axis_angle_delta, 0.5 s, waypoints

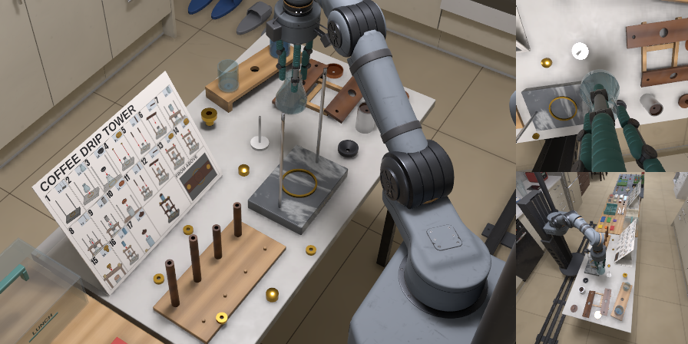R 590 -364 226, 1 0 -100, 59 -81 0, 41. Base. Camera -71 779 1369, 37 -56 -74, -83 -56 0

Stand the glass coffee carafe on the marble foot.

position: -4.3 7.6 -4.3; rotation: 0.03 0.04 -1.00 9.5; gripper: 3.8
